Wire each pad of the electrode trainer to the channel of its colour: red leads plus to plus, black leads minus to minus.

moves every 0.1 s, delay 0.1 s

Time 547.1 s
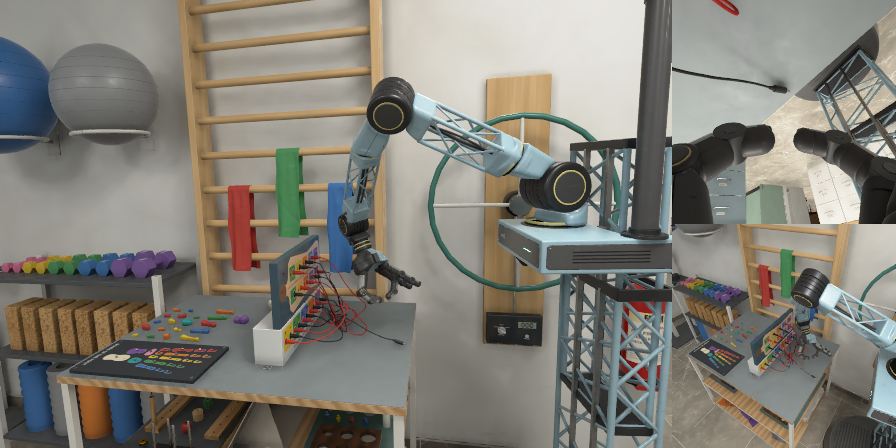C509 R540625579536589472582484555015t500480658i530625657m500519660r470623659e539474528

R515533483499470503500
R512529485499474503500
R508520489499482502500
R506513493500489501500
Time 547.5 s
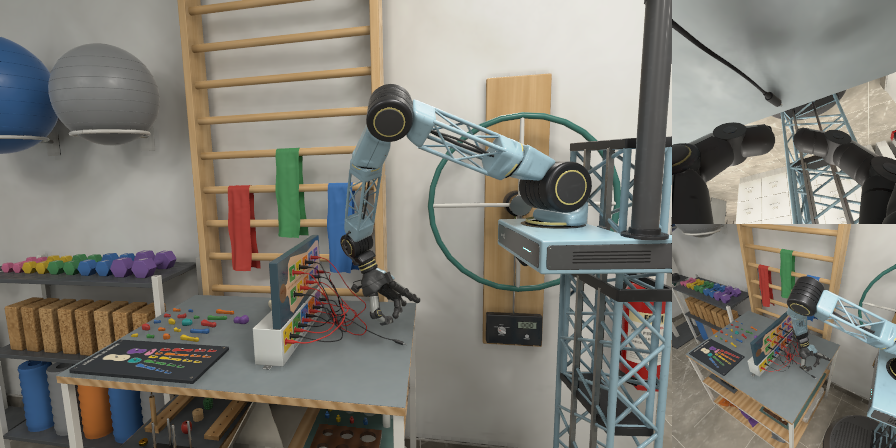C509 R546638572540590486555489583015t500480658i530625657m500519660r470623659e537478523

R503506497500495501500
hold
hold
hold
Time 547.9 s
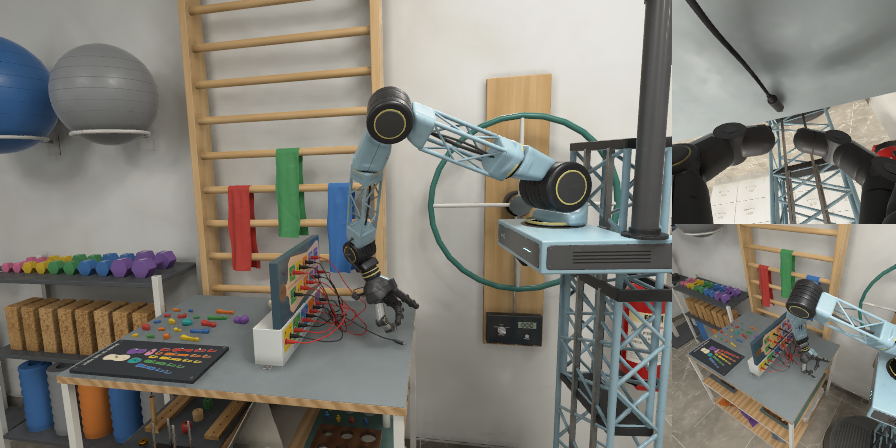C509 R547640571540591488549490586015t500480658i530625657m500519660r470623659e537479522

hold
R499502499501494501500
R499504498502489502500e502500487
R499505497502486503500e503499486
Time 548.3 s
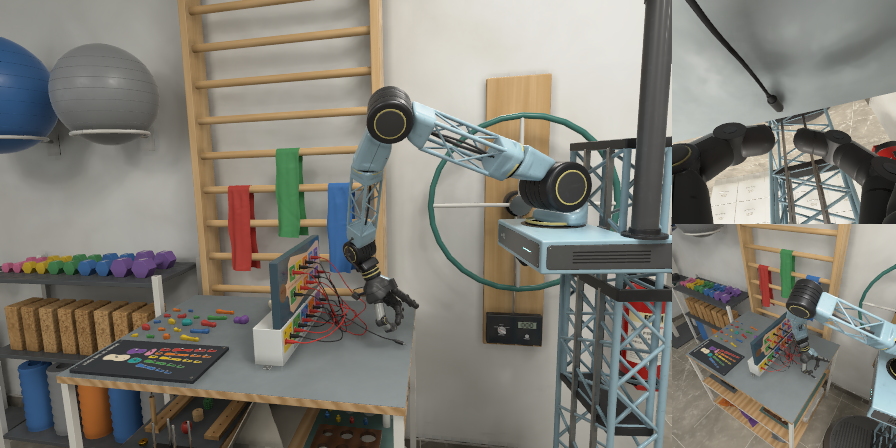C509 R546641571540591491545489589015t500480658i530625657m500519660r470623659e538479520

R500506498501486504500e503497489
R499508498501486504500e502499492
R499510498501487504500
R499512497502487504500
